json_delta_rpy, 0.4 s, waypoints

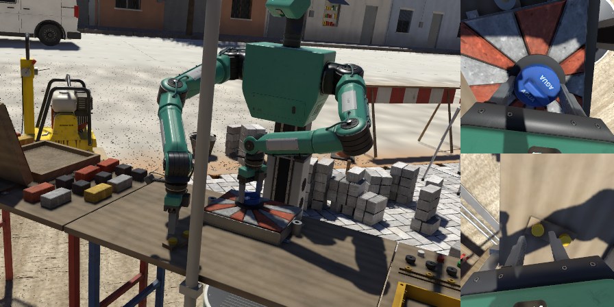R 737 -86 72, 0 -1 -100, -93 -36 0, 42. L 376 20 81, -1 -1 -100, -94 34 0, 79. Base. Camera 1891 610 748, -87 -39 -30, -44 89 9

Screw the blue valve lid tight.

{"right": {"position": {"x": -0.3, "y": -0.1, "z": 0.3}, "rotation": {"roll": 0.2, "pitch": -0.1, "yaw": 0.5}}, "left": {"position": {"x": -0.5, "y": 1.2, "z": 1.5}, "rotation": {"roll": 0.8, "pitch": -0.9, "yaw": -55.6}, "grip": 0.63}}
